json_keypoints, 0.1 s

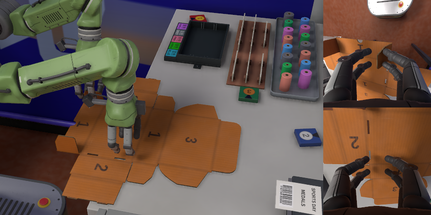R 559 -83 47, 1 7 -100, -3 100 7, 34, tips 19 -25 146, 18 25 147, -18 27 147, -18 -26 147. L 412 78 55, 1 -29 -96, 1 96 -29, 25, tips 18 20 147, 18 -21 146, -18 -21 146, -18 22 147. Base. Camera 817 -840 805, -17 75 -63, 98 21 -1
{"right": {"points": [558.1, -91.2, 166.3, 560.3, -110.0, 44.7, 558.5, -56.0, 48.4], "thumb": [18.5, -24.7, 146.5], "index": [18.4, 25.5, 147.3], "middle": [-18.4, 26.8, 147.3], "ring": [-18.4, -26.2, 147.3]}, "left": {"points": [411.4, 112.7, 169.4, 412.2, 99.4, 48.0, 411.8, 56.3, 61.2], "thumb": [18.3, 20.4, 146.6], "index": [18.4, -20.7, 146.4], "middle": [-18.4, -21.2, 146.3], "ring": [-18.4, 21.8, 146.8]}, "base": [0.0, 0.0, 0.000]}

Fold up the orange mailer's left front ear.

{"right": {"points": [568.3, -132.5, 171.9, 574.6, -135.8, 49.2, 568.5, -83.3, 59.2], "thumb": [18.8, -25.1, 146.4], "index": [18.4, 25.2, 146.3], "middle": [-18.4, 24.5, 146.3], "ring": [-18.4, -24.2, 146.2]}, "left": {"points": [411.5, 121.0, 169.7, 411.6, 116.7, 48.3, 411.3, 80.2, 55.3], "thumb": [18.3, 15.4, 146.6], "index": [18.4, -16.7, 146.4], "middle": [-18.4, -17.2, 146.3], "ring": [-18.4, 16.8, 146.8]}, "base": [-0.1, 0.1, 0.000]}
